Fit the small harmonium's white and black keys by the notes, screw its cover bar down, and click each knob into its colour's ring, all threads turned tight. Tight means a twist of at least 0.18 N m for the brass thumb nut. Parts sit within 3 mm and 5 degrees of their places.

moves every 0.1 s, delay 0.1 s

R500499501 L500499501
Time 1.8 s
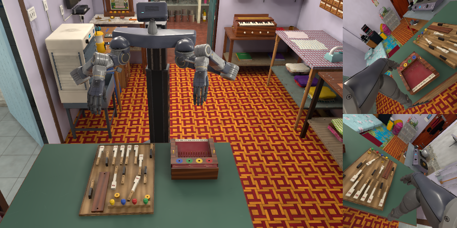C535 R410696548500600500487500401096t515488623i521606624m504606625r487607622l472604602e365687619 L532688556500600500513500599096t515512623i521394624m504394625r487393622l472396602e586683621

hold
Ri501500500r500489501l500498501
Ri502500500m501500500r500458494l502476507
Ri502500500m502500500r502437467l506446496
Rm502500500r503450448l507440468
Rl505462455
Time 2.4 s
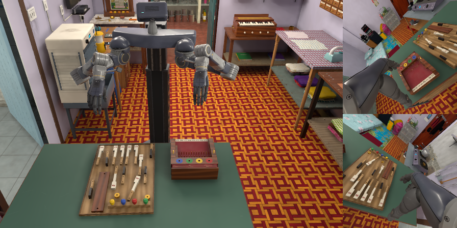C535 R410696548500600500487500401096t515488623i523605624m505606625r488561613l474576609e365687619 L532688556500600500513500599096t515512623i521394624m504394625r487393622l472396602e586683621

Rl501489465
Rl500500486
Rr500501495l500501494
R499498502 L499498502
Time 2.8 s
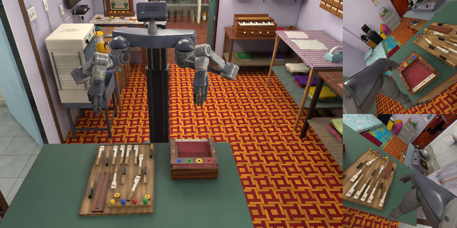C535 R410696548500600500487500401096t515488623i523606624m506606625r490539571l478538563e365687619 L532688556500600500513500599096t515512623i521394624m504394625r487393622l472396602e586683621

R499494502e500495500 L499494502e499495499
R499489501e500489500 L499488501e499489499
R500484501e500484500 L500483501e500484499
R500479502e501481499 L500479502e499481499
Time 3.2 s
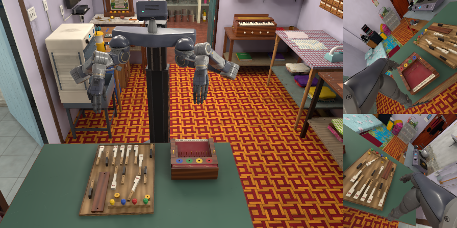C535 R410693548500600500487500401096t515488623i523606624m506606625r490540566l478539560e365685619 L532685556500600500513500599096t515512623i521394624m504394625r487393622l472396602e586680620

R500474501e502478498 L500475502e499477498
R500474501e502476498 L499474501e499476498
R499476502e501477499 L499475501e499477498
R499478502e500479500 L500478501e499478499
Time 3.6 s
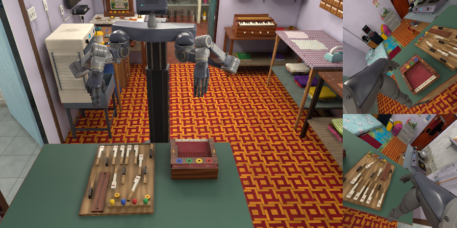C535 R410683548500600500487500401096t515488623i523606624m506606625r490540566l479539560e365675619 L532675556500600500513500599096t515512623i521394624m504394625r487393622l472396602e586671620

R499479501e500479500 L500479501e500479500
R500479501e500479500 L500479501e500479499
R500480501e501481499 L500480501e499481499
R500480501e501481500 L499480502e499481499
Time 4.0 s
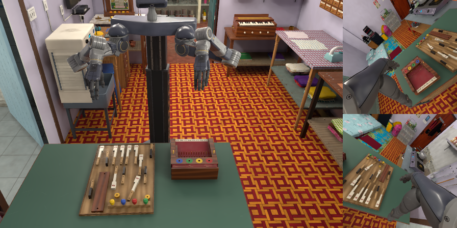C535 R410673548500600500487500401096t515488623i523606624m506606625r490540566l479539560e365665619 L532666556500600500513500599096t515512623i521394624m504394625r487393622l472396602e586661620

R500479502e500479500 L499479502e499479499
R499479502e500479500 L500478501e500479499
R499480502e500481500 L500480501e500480499
R500481501e501482499 L499480502e499481499
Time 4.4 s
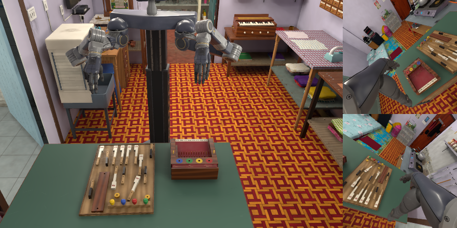C535 R410663548500600500487500401096t515488623i523606624m506606625r490540566l479539560e365654619 L532655556500600500513500599096t515512623i521394624m504394625r487393622l472396602e586650620

R500479501e501480499 L499479502e499480499
R500479501e501479499 L499479501e499480499
R499479502e500479500 L500479501e499479499
R499479502e500479500 L500478502e499479499
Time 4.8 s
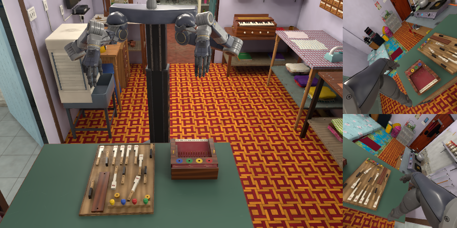C535 R410655548500600500487500401096t515488623i523606624m506606625r490540566l479539560e365647619 L532648556500600500513500599096t515512623i521394624m504394625r487393622l472396602e586643620

R500479502e501480500 L500479502e500479499
R500482501e500482500 L499483501e500482501
R500488501e500486501 L499488501e500486500
R499494501 L500493501
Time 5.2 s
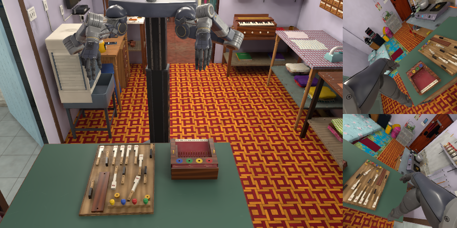C535 R410647548500600500488500401096t515488623i523606624m506606625r490540566l479539560e365639619 L532639556500600500513500599096t515512623i521394624m504394625r487393622l472396602e586634620

hold
hold
L499498502
hold
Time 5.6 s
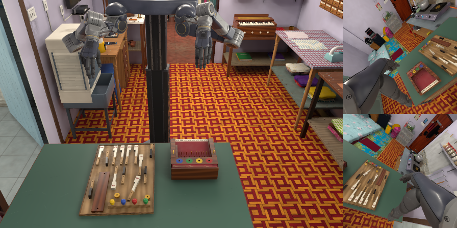C535 R410646548500600500487500401096t515488623i523606624m506606625r490540566l479539560e365637620 L532638556500600500513500599096t515512623i521394624m504394625r487393622l472396602e586633621

hold
B500499502
B502496509
B504491519
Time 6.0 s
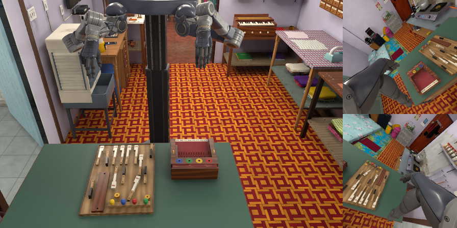C535 R410645548500600500488500401096t515488623i523606624m506606625r490540566l479539560e365637619 L532638557500600500512500599096t515512623i521394624m504394625r487393622l472396602e586632621

B506485529
B508481538
B510477547
B511474555
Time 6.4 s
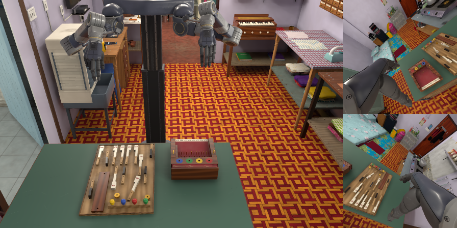C535 R417645540500600500498500400096t515488623i523606624m506606625r490540566l479539560e365637609 L538638561500600500503500600096t515512623i521394624m504394625r487393622l472396602e585632629

B513471562
B514468567
B516465572
B517464576
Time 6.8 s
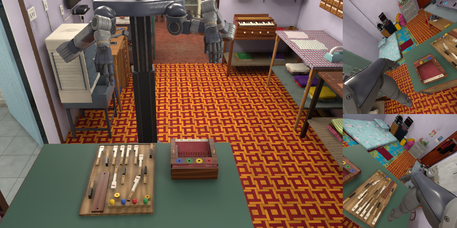C535 R433645528500600500517500401096t515488623i523606624m506606625r490540566l479539560e368637586 L547638571500600500483500599096t515512623i521394624m504394625r487393622l472396602e580632646

B517463578
B517463579
B517463579
B517463578
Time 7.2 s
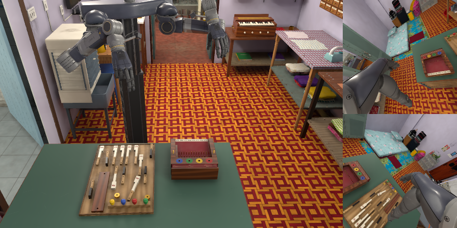C535 R454646516500600500540500408096t515488623i523606624m506606625r490540566l479539560e378637558 L555637586500600500460500592096t515512623i521394624m504394625r487393622l472396602e570632667

B516464575
B516466571
B514469565
B513472559
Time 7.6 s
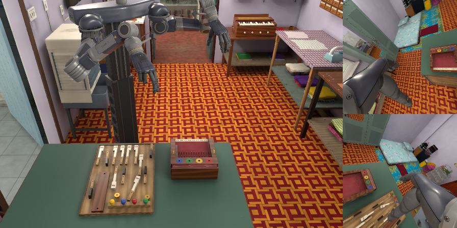C535 R477645511500600500560500420096t515488623i523606624m506606625r490540566l479539560e393637534 L559637601500600500440500580096t515512623i521394624m504394625r487393622l472396602e555632684

B511475552
B509479544
B507483535
B505488526
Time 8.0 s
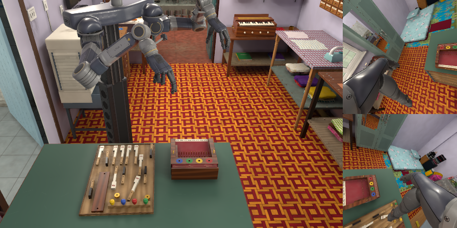C535 R493646510500600500571500430096t515488623i523606624m506606625r490540566l479539560e407637519 L560638612500600500429500570096t515512623i521394624m504394625r487393622l472396602e543632693

B503492516
B501497507
hold
hold
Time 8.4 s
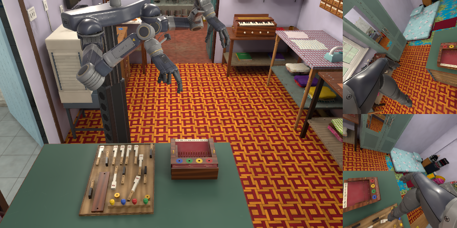C535 R497646510500600500574500433096t515488623i523606624m506606625r490540566l479539560e413637515 L560637615500600500426500567096t515512623i521394624m504394625r487393622l472396602e538632696

hold
hold
hold
R490500501500498500500t500504501i500493501m500496500
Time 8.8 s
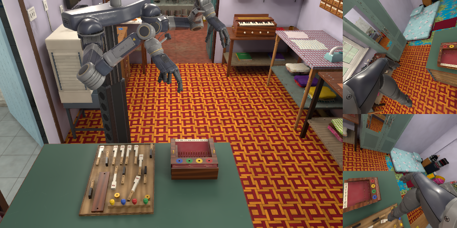C535 R497645511500600500574500433096t515488623i523606624m506606625r490540566l479539560e413637515 L560638615500600500426500567096t515512623i521394624m504394625r487393622l472396602e538632696

R480499505500495499500t500512501i500485501m500488500
R468499508500492499500i501486501m500488500
R458499510500489499500t500513500i501489500m500488500
R451500512500487499500t500512500i500489500m500488500e460517501
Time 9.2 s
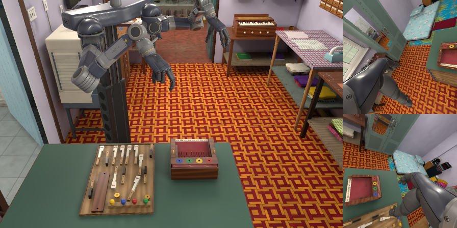C535 R488645513501600500580499440079t515499624i524591626m506595625r490540566l479539560e406640514 L560638615500600500426500568096t515512623i521394624m504394625r487393622l472396602e538632696

R448502512500486499500t500513500i500489500m500488500e458519505
R448507512500485499500t500513500i500489500m500488500e451519509
R450514512500486499500t500511500i500488500m500488500e447521515
R453523512500487499500t500510500i500487500m500488500e452529522
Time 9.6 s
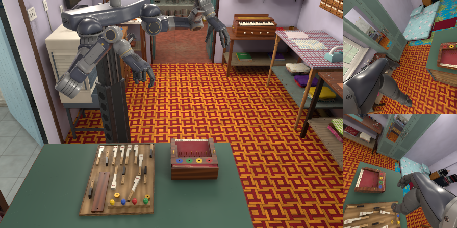C535 R466648519503600499591497458048t515515624i524577626m506579625r490540566l479539560e387649517 L560637615500600500426500567096t515512623i521394624m504394625r487393622l472396602e538632696

R458531511500488500500t500509500i500494500m500488500
R465538508500490500500t500509500i500494500m500495500
R471543507500492500500t500503500m500495500
R477547506500494500500t500503500
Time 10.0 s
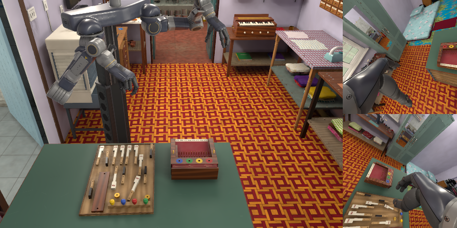C535 R449663523505600499596495473026t515526624i524566626m506568625r490540566l479539560e369665530 L560637615500600500426500568096t515512623i521394624m504394625r487393622l472396602e539632696

R481549505500495500500t500504499i499496499m500497499e487541552
R482549505500495500500t502519495i499490497m500491497r500500497l501501498e497541557
R482549505500495500500t500504499i500498499m500497499r500500499l500500499
R482550505500495500500t499497501i501504501m500502501
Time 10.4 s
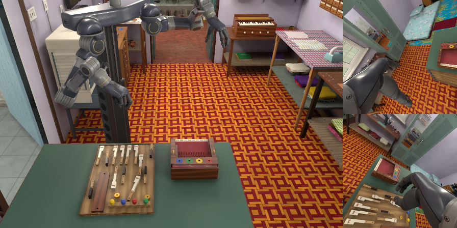C535 R441684525505600500598495481008t516537622i523558624m506560624r490540565l479539559e364685554 L560637615500600500426500568096t515512623i521394624m504394625r487393622l472396602e539632696

R483549504499495500500r500500501l500500501e531533562
R485543503499496500500i500503501r500500501e552530557
R487538504500496500500e563521547
R487539504500496500500
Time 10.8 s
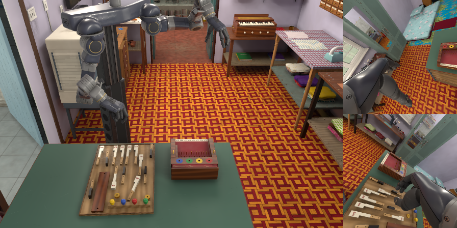C535 R434705527506600500599494487019t515530624i524564626m506564625r490540566l479539559e379700581 L560637615500600500426500567096t515512623i521394624m504394625r487393622l472396602e539632696

R485544504500496500500
R482548504499495500500
R481550506499494500500e525497519
R482550505500495501500e509498513
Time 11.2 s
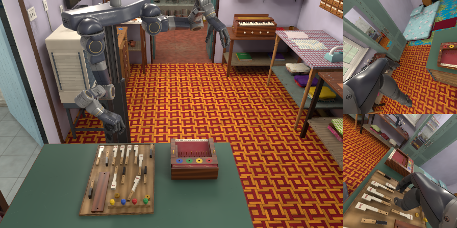C535 R428725529507600500600493494020t515530624i524564626m506564625r490540566l479539559e404702596 L560638615500600500426500567096t515512623i521394624m504394625r487393622l472396602e539632696

R482548504500495501500e501499508
R483544503499496500500e498500504
R487536502499497500500e496500502
R490526502500498500500
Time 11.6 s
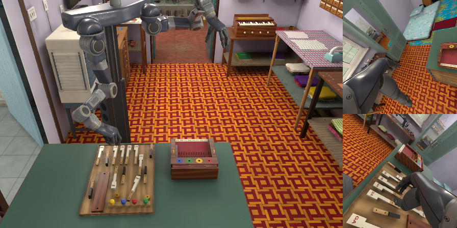C535 R421745531507600501600493500020t515530624i524564626m506564625r490540566l479539559e407701600 L560638615500600500426500567096t515512623i521394624m504394625r487393622l472396602e539632696

R493516501500498500500
R495509501
R497505500
R498503500
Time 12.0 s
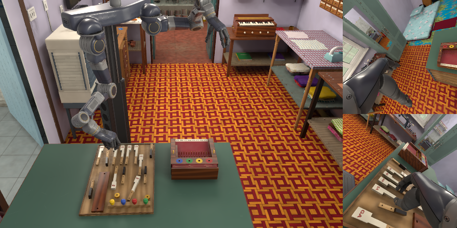C535 R419752532507600501600493503020t515530624i524564626m506564625r490540566l479539559e406701600 L560638615500600500426500567096t515512623i521394624m504394625r487393622l472396602e539632696

R498502500
hold
hold
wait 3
R498500501
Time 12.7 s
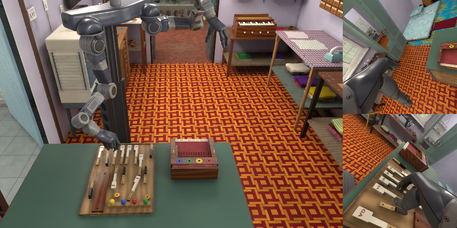C535 R418753532507600501600493503020t515530624i524564626m506564625r490540566l479539559e406701599 L560638615500600500426500567096t515512623i521394624m504394625r487393622l472396602e539632696

hold
hold
hold
R501505503
R504511506
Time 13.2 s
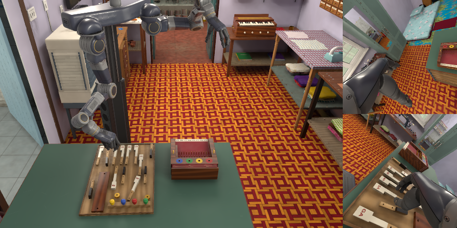C535 R418753532507600501600493503020t515530624i524564626m506564625r490540566l479539559e406701600 L560637615500600500426500567096t515512623i521394624m504394625r487393622l472396602e539632696

R505513507
R504512506
R501511504
R499510501
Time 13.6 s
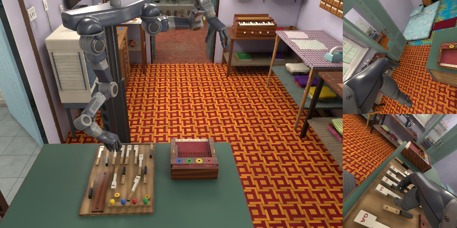C535 R420758534507600501600493503020t515530624i524564626m506564625r490540566l479539559e407701602 L560638615500600500426500567096t515512623i521394624m504394625r487393622l472396602e539632696

R499511500
R499511500
R499509500
R499506500
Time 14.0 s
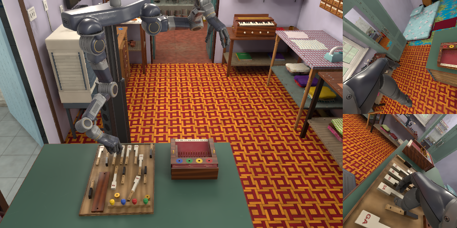C535 R420763535507600501600493503020t515530624i524564626m506564625r490540566l479539559e407701602 L560637615500600500426500567096t515512623i521394624m504394625r487393622l472396602e539632696

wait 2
R499500500
hold
Rt500504500i500495500m500496500 Lt500496501i500504501m500504500r500504500l500503502
Ri500494500m500495500 Lt500489501i500512501m500512500r500512500l500509505
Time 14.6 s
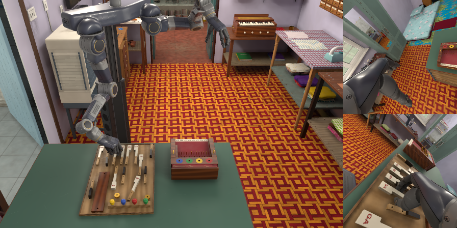C535 R420765535507600501600493503020t515530624i524564626m506564625r490540566l479539559e407701601 L560638615500600500426500567096t515512623i521394624m504394625r487393622l472396602e539632696

Rt500504500i500494500m500495500 Lt500489501i500513501m500512500r500512500
Rt500504500i500494500m500495500 Lt500487500i500511500m500512500r500512500l501509504
Rt500504500i500494500m500495500 Lt500488500i500511500m500512500r500512500l501510503
Rt500499500i500499499m500497500 Lt500488500i500511500m500512500r500512500l500510502
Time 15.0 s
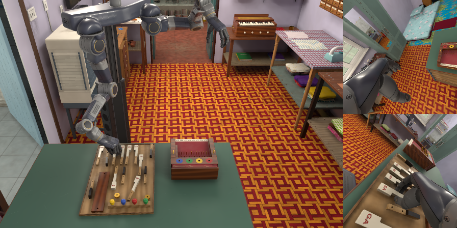C535 R420765535507600501600493503010t515533624i524558626m506559626r490540566l479539559e407701601 L560638615500600500426500567076t515499624i521409626m504407625r488407622l472405607e539632696

Rt501505498i499497498m500498498 Lt500487500i500511500m500512500r500512500l500512501
Rt501510497i499495498m500497498r500500497l500500498 Lt500489500i500511500m500512500r500512500l500512500
Rt502514496i499494498m500496497l501500497 Lt500490500i500512500m500512500r500512500l500511500
Rm500495498r500500497 Lt500491500i500513500m500512500r500512500l500511500
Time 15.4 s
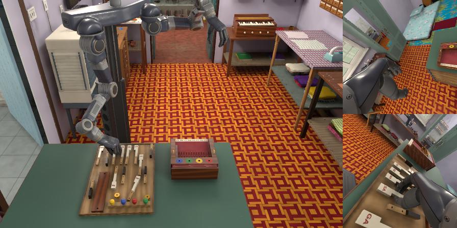C535 R420765535507600501600493503009t515534624i524556625m506558625r490540565l479539559e407701601 L560638615500600500426500567046t515484624i521423626m504423625r488422622l473421609e539632696

Ri498493498r500500497l501501497 Lt500491500i500506500m500505500r500505500l500504500
Rr500500497 Lt500497500i500505500m500505500r500505500l500505500
Rt501512496r500500497l500500498 Lt500496500
Rr500500497l500500498 Lt500498499i500503499m500501499l500503500
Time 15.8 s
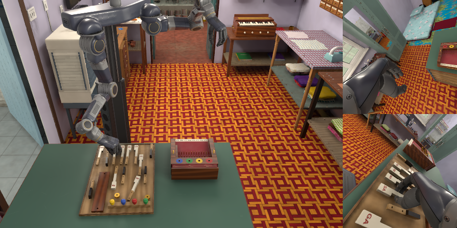C535 R420765535507600501600493503008t515534624i524556626m507558625r490540561l479540555e407701601 L560637615500600500426500567026t515474625i521434626m504433625r488433622l472430609e539632696

Lt500493498i500504498m500502499
Rm499494497r500501498l500501498 Lt500499500i500501500m500501500
Lt500496499i500502500m500502500
Lt501493498i500503499m500502499
Rr499501499l500501499 Lt500501500i500498500m500499500
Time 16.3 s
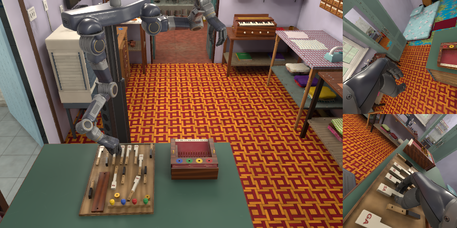C535 R420765535507600501600493503008t515534624i524556626m506557625r491541558l479541552e407701601 L560638615500600500426500567017t515469623i521438625m504436625r488435622l472433609e539632696

R499498500 Lt499503502m500499501
R499496500 L499500499t499505502
R499490500m500495498r500501499 L500504494500502500500
R500483500 L502509487500505501500
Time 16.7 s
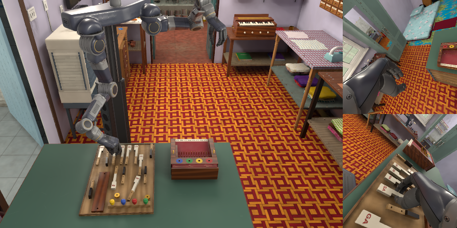C535 R420763535507600501600493503008t515534624i524556626m506557625r490542557l478542551e407701601 L560638615500600500426500568020t515470624i521436625m504436625r488435622l472433609e539632696

R506475500 L506516477499508502500
R514469500 L509522467498511502500
R526468500501501500500 L511526461498513502500
R537470499502501500500 L512528459499514502500e506514475
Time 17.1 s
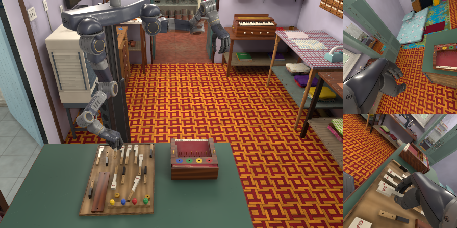C535 R425752534507600501600493502008t515534624i524556626m506558625r490542556l478542551e407701603 L563646603497600499437499577020t515471624i521436625m504436626r488435622l472433609e541637690

R543472498 L511529458499515502500e506510471
R544474498501500499500 L511529458498515503500
R545477499502501499500 L511529458498514503500
R546480499502501500500 L511529458498514502500
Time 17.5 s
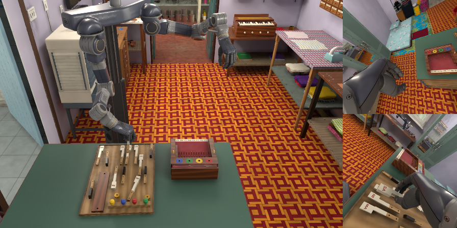C535 R444740533507600503600493502008t515534624i524556626m506558625r490542556l478542551e404701602 L569659584492600499456497590020t515471624i521436625m504436626r488435622l472433609e543642677

R547484499502501500500 L511528458498515502500
R549488498502501499500 L511528458498515502500
R550492498e483499452 L512529458497514502500
R549495498501501499500 L512529459498514503500
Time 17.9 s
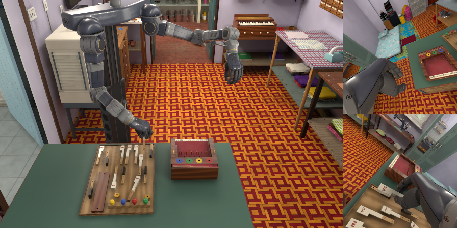C535 R466733532506600506600494501008t515534624i524556626m506558625r490542556l478542551e396702589 L573672565487599500477497597020t515471624i521436625m504436626r488435622l472433609e543645659

R542498498502501499500 L509528467498512502500
R537499499 L506526474498509501500
R534499499501501499500 L505526480498507501500
R534499499 L503528484499506500500
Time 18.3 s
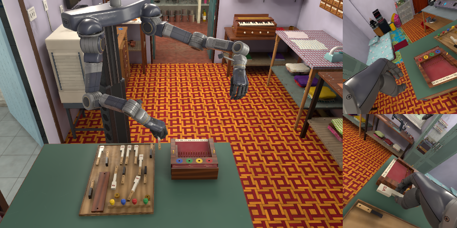C535 R485733531506599509600494500008t515534624i524556626m506558625r490542556l478542551e393700569 L577685551483599500493499600020t515471624i521436625m504436626r488435622l472433609e538643639

R535499498501501499500 L501523491
R531499498501501499500 L498510498
R517499499 L498501502499500500500
hold
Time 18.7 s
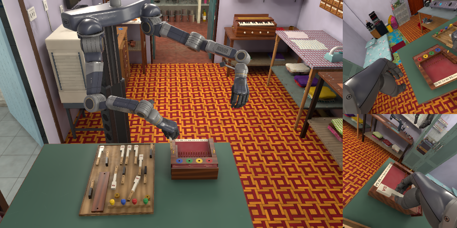C535 R499732530507599510600493499008t515534624i524556626m506558625r490542556l478542551e400695555 L578693547483599500497500600020t515471624i521436625m504436626r488435622l472433609e533640626

R499499501
hold
hold
hold
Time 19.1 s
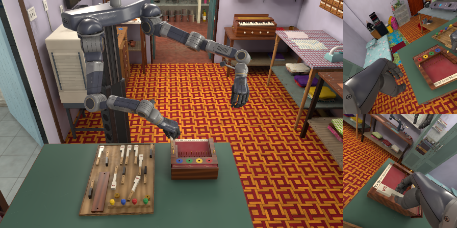C535 R499732530507599510600493499008t515534624i524556626m506558625r490542556l478542551e400695555 L578692547483599500497500600020t515471624i521436625m504436626r488435622l472433609e533639626

R499500499
hold
R498500500
hold
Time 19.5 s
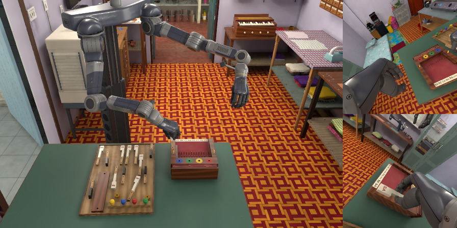C535 R499733529507599510600493499008t515534624i524556626m506558625r490542556l478542551e400695555 L578693547483599500497500600020t515471624i521436625m504436626r488435622l472433609e533639626

hold
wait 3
R499498501
R500497501 L497500503
R506497501 L496504507501500499500
